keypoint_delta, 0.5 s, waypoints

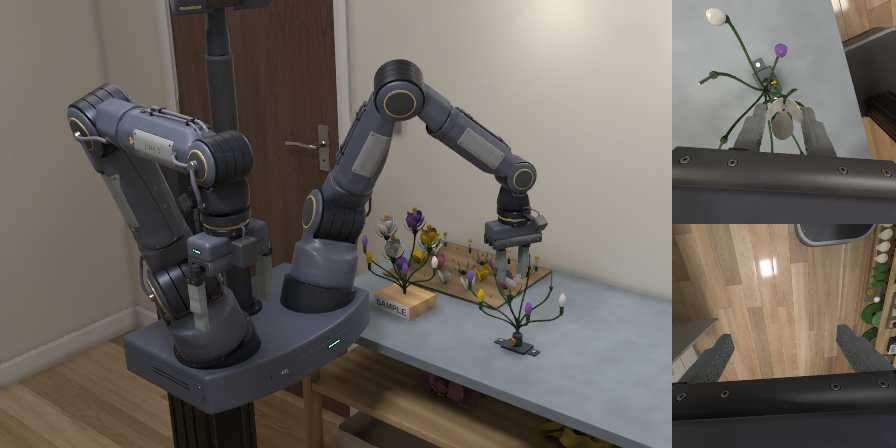R -170 558 1127, 0 100 0, 67 0 74, 110. L 340 776 1676, 0 100 0, -95 0 -32, 37. Base. Camera 973, -1 36 93, 100 4 0

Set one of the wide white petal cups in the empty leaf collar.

R500500500 L500513500504501502496501499 B500500500
